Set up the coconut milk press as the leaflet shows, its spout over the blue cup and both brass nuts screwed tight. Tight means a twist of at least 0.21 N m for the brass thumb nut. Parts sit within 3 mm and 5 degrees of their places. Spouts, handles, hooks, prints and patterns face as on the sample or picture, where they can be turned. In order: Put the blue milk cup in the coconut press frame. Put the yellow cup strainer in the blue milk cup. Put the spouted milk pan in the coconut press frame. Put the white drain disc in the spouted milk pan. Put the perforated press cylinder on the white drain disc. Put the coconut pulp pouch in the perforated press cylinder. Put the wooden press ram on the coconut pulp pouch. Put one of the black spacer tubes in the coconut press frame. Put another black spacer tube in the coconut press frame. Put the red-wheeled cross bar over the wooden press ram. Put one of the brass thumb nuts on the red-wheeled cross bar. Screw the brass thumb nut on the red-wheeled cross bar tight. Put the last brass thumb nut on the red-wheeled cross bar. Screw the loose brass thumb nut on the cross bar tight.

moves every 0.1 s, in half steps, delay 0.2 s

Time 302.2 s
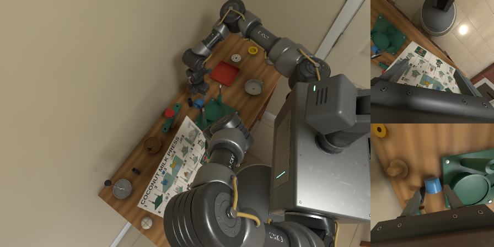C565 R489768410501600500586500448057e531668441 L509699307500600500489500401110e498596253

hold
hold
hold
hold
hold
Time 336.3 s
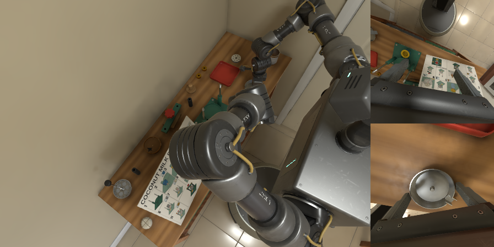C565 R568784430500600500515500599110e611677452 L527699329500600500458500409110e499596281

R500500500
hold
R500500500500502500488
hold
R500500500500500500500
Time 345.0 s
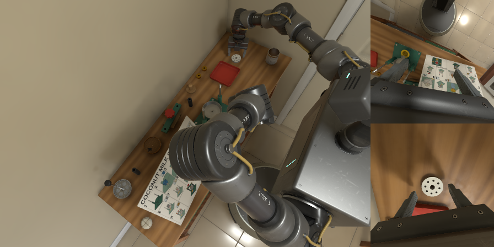C565 R548780487500600500597500478076e585680445 L527699328500600500458500409110e499597280

R499530498
R500536497
R499526498
R500516500
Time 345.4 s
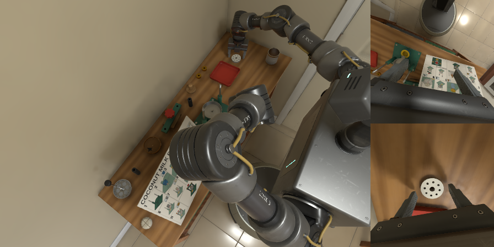C565 R548783487500600500597500478076e584682445 L527699328500600500458500409110e499597280

R500508500
hold
hold
R500500500500500500478
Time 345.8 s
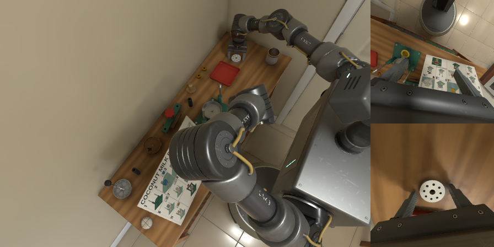C565 R548786487500600500597500478076e582686443 L527699328500600500458500409110e499597280

hold
hold
hold
hold
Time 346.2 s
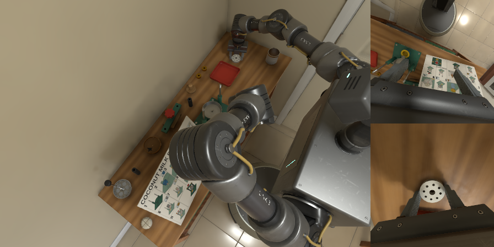C565 R548786487500600500597500478057e582686443 L527699328500600500458500409110e499597280

R500500500500500500496
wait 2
R500480497
R498458494
R492428483
R487412462
R477414432500492500500
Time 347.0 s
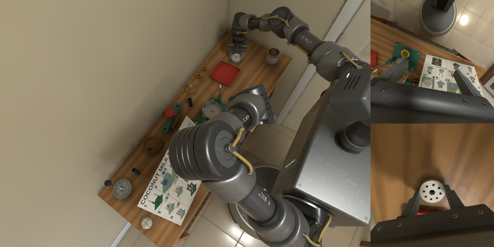C565 R548782486500600500597500478057e586680446 L527699329500600500458500409110e499597280

R471432407499486498500e528440511
R471450390499482498500e520454507
R476460383499482498500e515464506
R482466381497482500500e514476505
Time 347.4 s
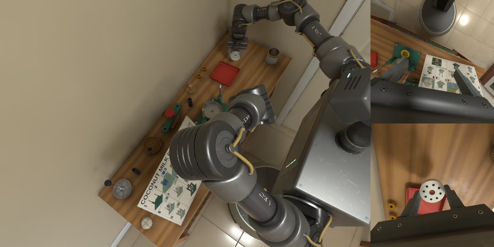C565 R543766472500600501599500483057e593667449 L527699328500600500458500409110e499597280

R486466381497482500500e503478500
R491468380499480498500e494480499
R491468380500480500500e484476495
R491468380500482500500
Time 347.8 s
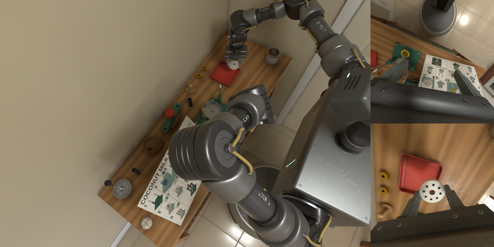C565 R540759449500600500600500496057e594663449 L527699328500600500458500409110e499597280

R491470377497482500500
R488470380497482500500
R485472379499482498500
R475478382499482498500
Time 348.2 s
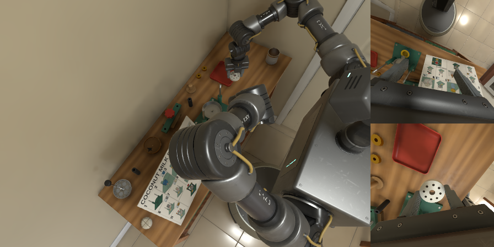C565 R538753426499600500600500509057e588659447 L527699328500600500458500409110e499596281

R463486383499480498500e405474453
R441498394499480498500e392472438
R424510412500482500500e397484435
R408526436498482501500
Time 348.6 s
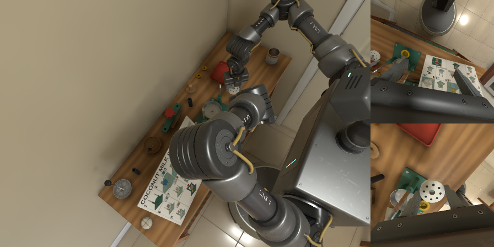C565 R532749403500600500598500522057e570655438 L527699329500600500458500409110e499596281

R402542458498482501500
R408552476498484501500
R426556485500486500500
R454548492501490502500
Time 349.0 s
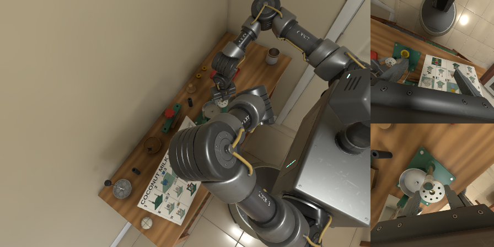C565 R514755391501600500594500533057e553659426 L527699328500600500458500409110e499597280

R478534497
R496518501
hold
hold
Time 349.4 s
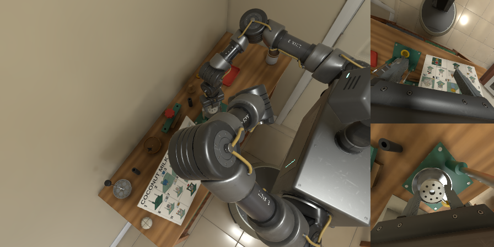C565 R506763389500600500592499539057e548664421 L527699328500600500458500409110e499597280

hold
hold
R499502498
R500506500
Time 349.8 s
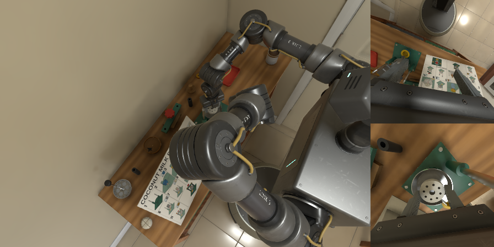C565 R506764389500600500592500539057e548665422 L527699329500600500458500409110e499597280

R502510499
R502510499
R500510500
R500510500
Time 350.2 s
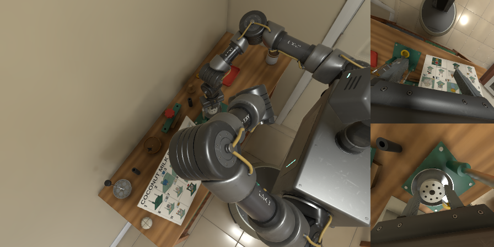C565 R506765389500600500592500539057e548666421 L527699328500600500458500409110e499597280

R500512500
R500512500
R500512500
R500510500
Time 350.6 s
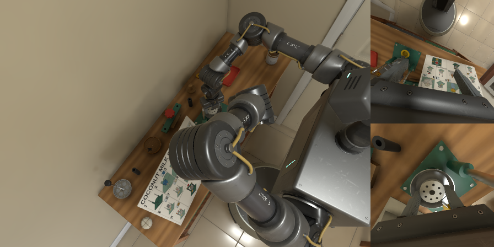C565 R506768389500600500592500539057e548668421 L527699328500600500458500409110e499597280

R500508500
R500506500
R500504500500498500510
R502502499500498500505
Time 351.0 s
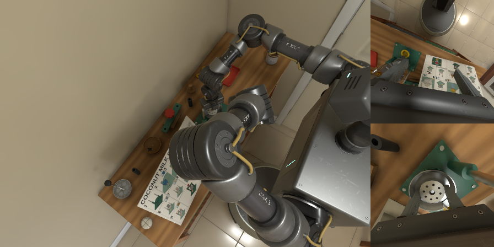C565 R506769389500600500592500539057e548669421 L527699328500600500458500409110e499597280

hold
hold
hold
hold
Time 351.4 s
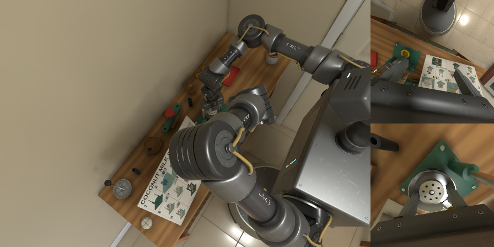C565 R506770389500600500592500540062e548669421 L527699328500600500458500409110e499597280

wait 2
R500484500
R504468502
R521450505
R546444508500500500523
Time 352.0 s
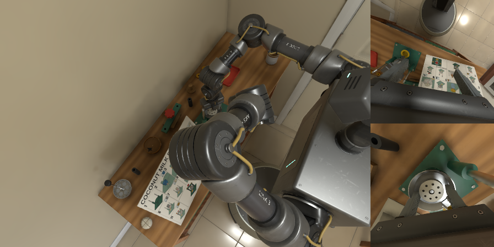C565 R506767389500600500592500539062e548667421 L527699328500600500458500409110e499597280

R575446514497494500500
R597454523495488496500
R604464540494482495500
R602474557492480496500
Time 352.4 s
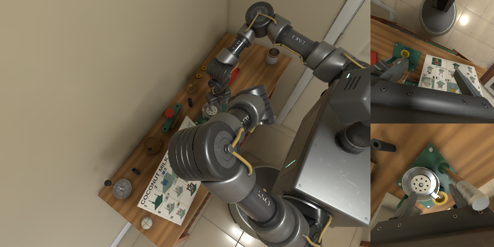C565 R517758391500600499591500542084e554662427 L527699328500600500458500409110e499597280

R594482570492480496500
R590488578494480495500
R585492584495480494500
R583494588494480495500e606490539
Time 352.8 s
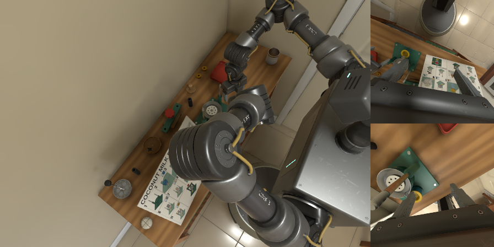C565 R538753405503600494584500555085e578657443 L527699329500600500458500409110e499597280

R577494590495480496500
R578496592495480496500
R578500592495480494500
R578502592495480494500
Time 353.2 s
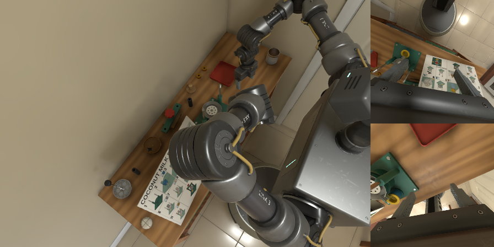C565 R554752422507599491575501566085e599656450 L527699328500600500458500409110e499597280

R576502593495478494500
R576502593496478495500e571498505
R576504593496480495500
R577506590498480494500
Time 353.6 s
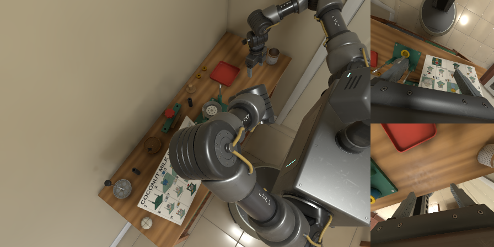C565 R569752441512599489565501576085e615657452 L527699329500600500458500409110e499597280

R578510592497480492500
R577512594497478492500
R576516593497478492500
R574520590498480494500e510504500
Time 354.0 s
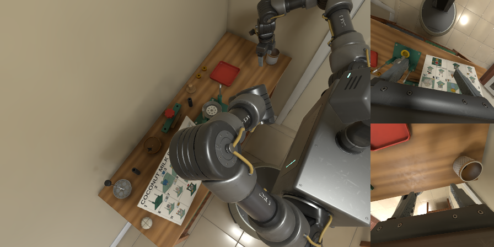C565 R584754459518598488554501584085e624659452 L527699328500600500458500409110e499597280

R566526578498482494500
R552530566499484496500
R532530543
R517526522
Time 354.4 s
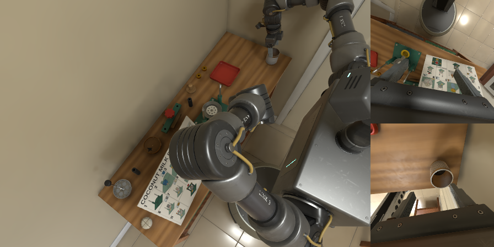C565 R598759475522597488544501590085e624660452 L527699329500600500458500409110e499596281

R505516506502498499500
R501506502
hold
hold
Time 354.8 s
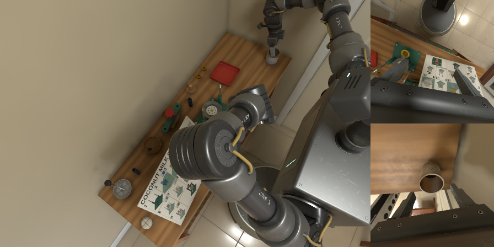C565 R600762478524597489542500591085e623662452 L527699329500600500458500409110e499596281

R500514500
R502530499e500524503
R502544499e495536504
R500548500
R500538500
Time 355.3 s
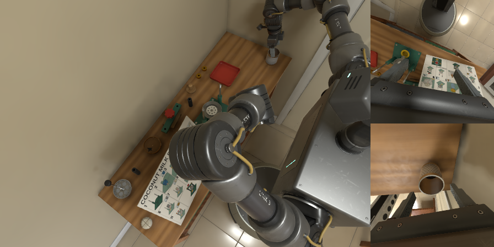C565 R600766478524597489542500591085e622666452 L527699328500600500458500409110e499597280

R499526498
R499512498e501516502
R499506498e504514499
hold
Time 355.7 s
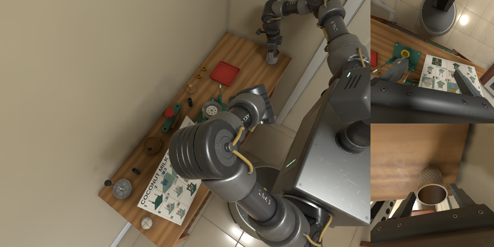C565 R600773478524596489542500591085e620669452 L527699329500600500458500409110e499596281

hold
hold
R500500500500500500477
hold
hold
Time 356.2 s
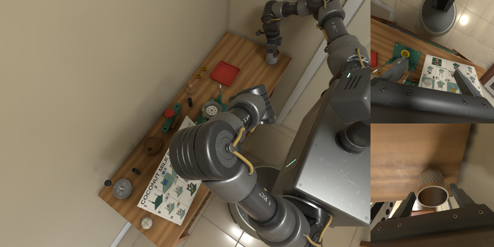C565 R600774478524597489542500591085e621671452 L527699328500600500458500409110e499597280

R500500500
hold
hold
hold
hold
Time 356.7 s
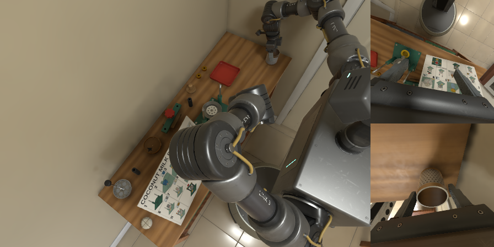C565 R600774478524597489542500591065e621671452 L527699329500600500458500409110e499597280

hold
R500500500500500500495
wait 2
R498482497
R492462489
R472440469
R452432446
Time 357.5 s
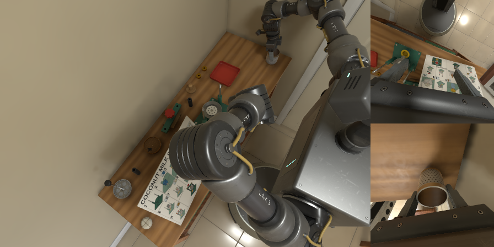C565 R599771477523597489542500591065e622670452 L527699329500600500458500409110e499597280

R435436426
R428448416e476466501
R424462412e460470500
R426468410e449464498
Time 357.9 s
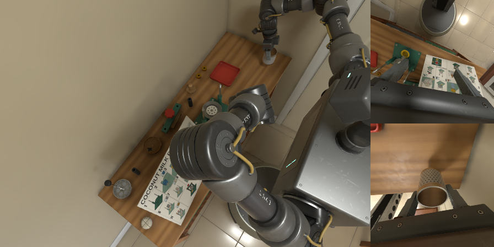C565 R590760466523597490542500591065e623665452 L527699328500600500458500409110e499597280

R425474406e436468495
R425474406e432472493
R424476404e428482491
R424476404498502501500e429478488
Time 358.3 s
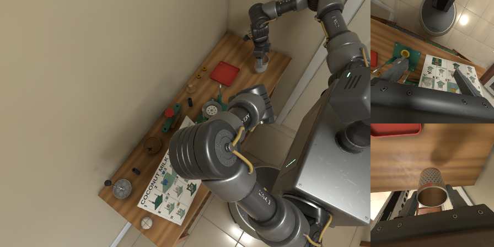C565 R576754449524597490542500591065e613659452 L527699329500600500458500409110e499596281

R425478406498508501500e419474481
R425478406500512500500e420478480
R424478407500514500500e417486475
R424480404500514500500e416488470
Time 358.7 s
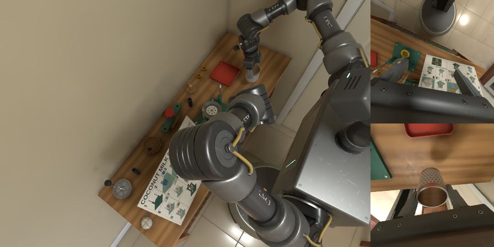C565 R559749428523597489545500589065e595653448 L527699329500600500458500409110e499596281

R421480407498514501500
R421482407498514501500
R419482411498514501500
R417484412500514500500
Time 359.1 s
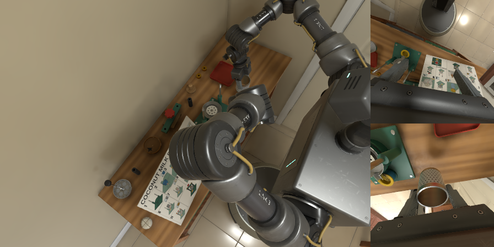C565 R544745410522597486554500584065e578651442 L527699328500600500458500409110e499597280

R412486418500514500500
R408490424500514500500
R402498441498514501500e419504438
R401508464500514500500e428506439
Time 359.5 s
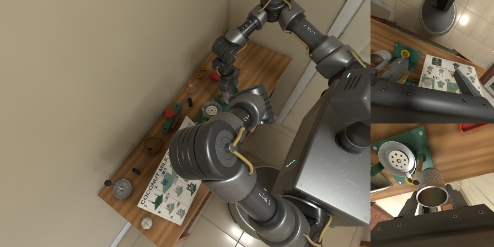C565 R526743394521597484562500579065e561652432 L527699329500600500458500409110e499597280

R411524484500512500500
R429540495501508502500
R457540502
R481532504
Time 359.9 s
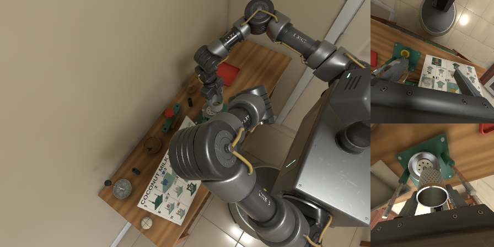C565 R509747388520596482568499574065e548655421 L527699328500600500458500409110e499597281

R498518504
hold
hold
hold
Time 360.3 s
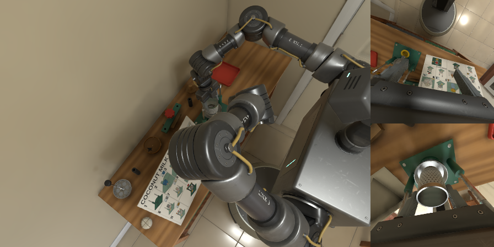C565 R506752389519597483568500573065e547658419 L527699329500600500458500409110e499596281

hold
R500500500
R500504497
R500508497
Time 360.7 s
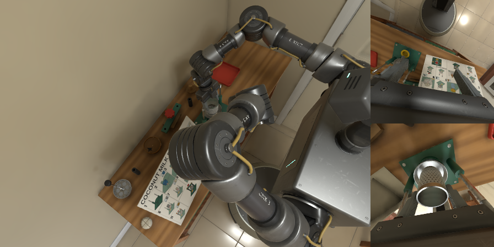C565 R506752389519597483568500573065e547658419 L527699328500600500458500409110e499597281

R502510499
R500510500
R500510500
R500510500
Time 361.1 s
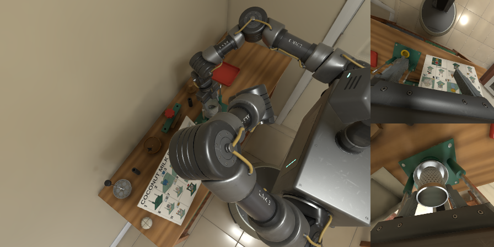C565 R507754389519597483568500573065e546660419 L527699328500600500458500409110e499597281

R500510500
R500510500
R500510500
R500508500
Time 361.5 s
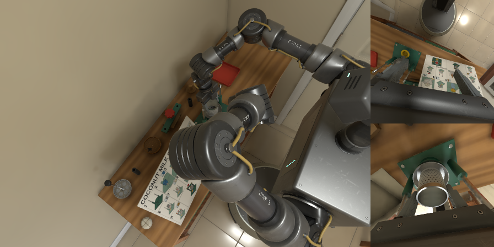C565 R507756389519597483568500573065e546661419 L527699328500600500458500409110e499597281

hold
R500504497500500500513
hold
hold
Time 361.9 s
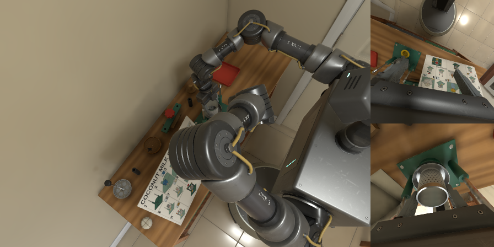C565 R506757389519597483568500573065e546662419 L527699328500600500458500409110e499596281

R500500500
hold
hold
hold
hold
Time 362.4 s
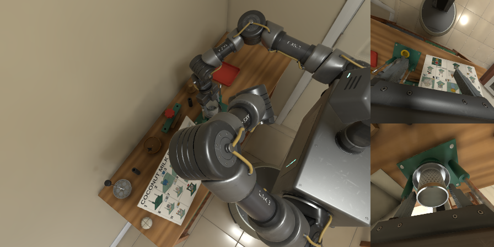C565 R506757389519597483568500573078e546662419 L527699328500600500458500409110e499597281

hold
R500484500 L486498488500494500462
R501466502497500500500 L468496477499486498500
R496446508 L442496458499474498500
R490436517500500500500 L421496444500466497500
R479434538 L407500435500462497500e450512410
